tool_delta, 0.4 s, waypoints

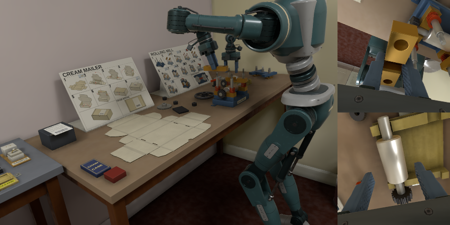R 373 376 1715, 0 100 -1, 73 -1 -68, 63. L 201 252 1288, 29 94 -18, 52 0 85, 29. Base. Camera 471, -4 34 94, 99 10 0

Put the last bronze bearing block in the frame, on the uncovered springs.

R500500500 L488542498507499522471 B500500500
